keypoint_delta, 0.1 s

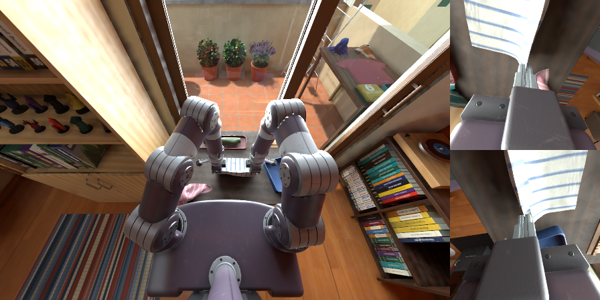R 154 787 357, 0 100 0, 0 0 100, 2. L -43 789 360, 0 100 1, 0 1 -100, 3. Base. Head 0 57. Camera 895, 0 84 54, 100 0 0

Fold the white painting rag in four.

R502502506501500495501500504 L500501506501499495501499504 B500500500 E499500
